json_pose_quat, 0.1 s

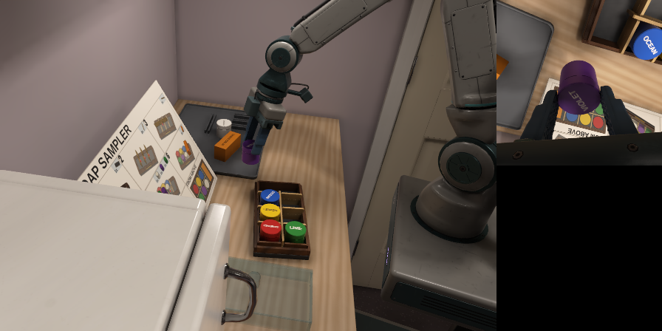R 528 21 994, 19 15 -97, -65 76 -1, 44. Camera 286 813 1521, 24 -78 -58, -94 -34 7
{"arm": {"position": [0.528, 0.021, 0.994], "rotation": [0.117, -0.346, 0.930, 0.039], "gripper": 0.044}}

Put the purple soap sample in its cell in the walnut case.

{"arm": {"position": [0.481, 0.054, 0.993], "rotation": [0.111, -0.405, 0.906, 0.052], "gripper": 0.038}}
